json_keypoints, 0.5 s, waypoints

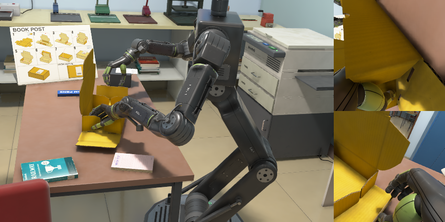R 447 -177 100, 3 39 -92, 92 35 17, 40, tips 14 20 124, 21 76 125, 4 74 125, -13 74 122, -28 77 110. L 474 130 18, 76 14 -63, -13 99 6, 0, tips 14 -44 122, 16 -57 125, 5 -55 124, -13 -51 121, -28 -54 109. Base. Camera 138 1577 762, 3 -91 -40, -100 -6 8
{"right": {"points": [444.3, -223.3, 210.8, 419.9, -187.1, 95.1, 474.9, -166.1, 105.5], "thumb": [14.0, 20.0, 124.3], "index": [20.7, 75.5, 125.4], "middle": [3.8, 74.2, 125.0], "ring": [-12.9, 74.2, 121.7], "little": [-28.0, 76.7, 109.6]}, "left": {"points": [382.3, 113.4, 93.6, 472.3, 140.4, 18.3, 474.9, 120.6, 17.0], "thumb": [14.2, -44.4, 121.6], "index": [16.4, -56.8, 124.8], "middle": [4.6, -54.6, 124.1], "ring": [-12.6, -50.5, 120.9], "little": [-27.7, -54.0, 108.5]}, "base": [0.0, 0.0, 0.000]}

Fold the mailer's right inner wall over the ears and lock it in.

{"right": {"points": [416.7, -215.5, 205.1, 420.7, -186.6, 85.2, 464.5, -156.3, 107.9], "thumb": [14.7, 19.4, 124.6], "index": [20.7, 73.0, 125.4], "middle": [3.8, 71.7, 125.7], "ring": [-12.9, 73.8, 121.7], "little": [-27.0, 74.9, 109.6]}, "left": {"points": [379.9, 115.5, 76.7, 472.1, 143.6, 4.6, 474.9, 123.8, 3.2], "thumb": [20.0, -72.6, 105.7], "index": [19.9, -38.1, 116.4], "middle": [4.5, -47.8, 120.4], "ring": [-12.1, -48.5, 119.7], "little": [-27.8, -54.0, 108.5]}}
